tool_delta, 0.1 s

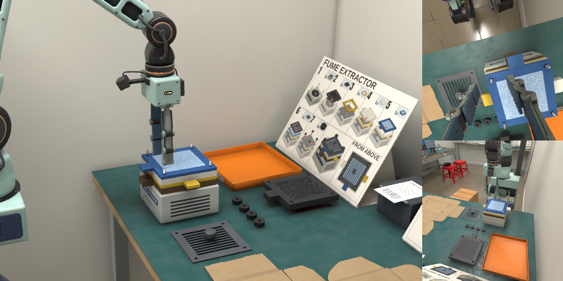R -104 624 1441, 1 100 0, -41 0 91, 52. Base. Camera 806, 0 38 92, 100 -1 0

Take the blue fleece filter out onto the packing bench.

R519540506499501500500 B500500500
